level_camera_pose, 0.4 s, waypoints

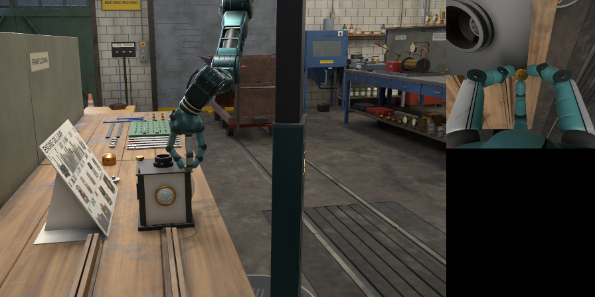R -101 331 1199, 1 100 1, 94 0 -33, 23, tips 0 -20 151, 18 10 151, -17 10 151. Base. Camera 517, 0 23 97, 100 1 0
R475583550501600501594500467023t500500500i500500500m500500500 B500500500

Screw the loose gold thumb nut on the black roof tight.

R475583550501600501588499548023t500501499i498498499m499501500
